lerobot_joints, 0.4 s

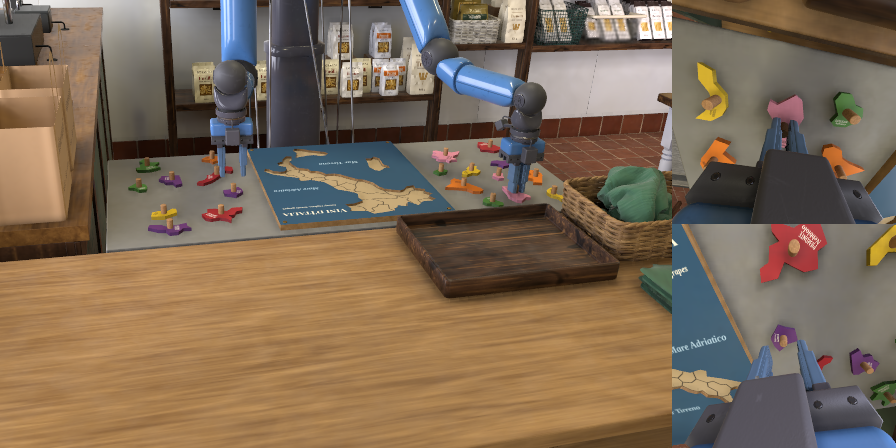R joints 17 -1 112 0 -112 -7, 406 -319 49, 0 0 -100, -18 -98 0, 37. L joints 14 31 61 0 -92 -19, 602 343 10, 0 0 -100, -9 -100 0, 12. Torso joints 752. Base. Camera 2019 -691 719, -84 33 -44, 35 94 4
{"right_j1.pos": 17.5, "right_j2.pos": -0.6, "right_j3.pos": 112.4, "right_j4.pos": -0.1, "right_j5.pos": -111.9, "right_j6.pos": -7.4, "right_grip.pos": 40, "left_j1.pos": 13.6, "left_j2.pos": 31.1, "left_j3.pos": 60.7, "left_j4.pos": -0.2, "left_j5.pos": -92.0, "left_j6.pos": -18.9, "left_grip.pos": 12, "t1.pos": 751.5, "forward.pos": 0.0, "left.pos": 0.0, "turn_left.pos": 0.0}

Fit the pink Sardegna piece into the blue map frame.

{"right_j1.pos": 17.5, "right_j2.pos": -0.6, "right_j3.pos": 112.4, "right_j4.pos": -0.1, "right_j5.pos": -111.9, "right_j6.pos": -7.4, "right_grip.pos": 40, "left_j1.pos": 13.6, "left_j2.pos": 30.6, "left_j3.pos": 64.1, "left_j4.pos": -0.1, "left_j5.pos": -94.9, "left_j6.pos": -18.9, "left_grip.pos": 0, "t1.pos": 751.5, "forward.pos": -0.1, "left.pos": -0.1, "turn_left.pos": 0.0}
